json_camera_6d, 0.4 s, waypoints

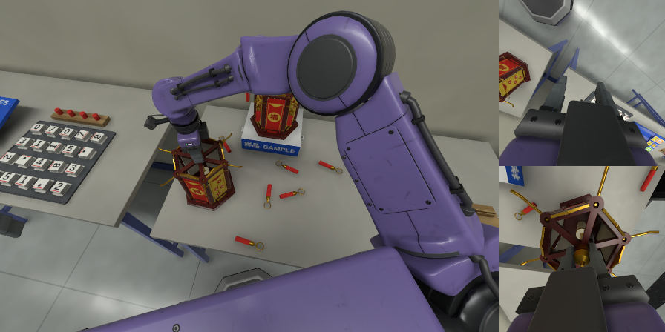R -153 -36 618, 2 54 84, 18 83 -53, 30. L -474 125 385, 0 54 84, -97 20 -13, 56. Base. Head -14 57. Camera 714, 0 -54 -84
{"right": {"position": [-0.153, -0.036, 0.618], "rotation": [0.983, -0.162, 0.084, 0.182, 0.829, -0.529], "gripper": 0.030}, "left": {"position": [-0.474, 0.125, 0.385], "rotation": [0.238, 0.819, -0.522, -0.971, 0.201, -0.127], "gripper": 0.056}, "base": [0.000, 0.000, 0.000], "head": [-0.240, 1.000]}

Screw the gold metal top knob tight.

{"right": {"position": [-0.153, -0.036, 0.617], "rotation": [0.982, -0.168, 0.084, 0.186, 0.827, -0.530], "gripper": 0.045}, "left": {"position": [-0.473, 0.124, 0.384], "rotation": [0.238, 0.819, -0.522, -0.971, 0.201, -0.127], "gripper": 0.056}, "base": [0.000, 0.000, 0.001], "head": [-0.238, 1.000]}
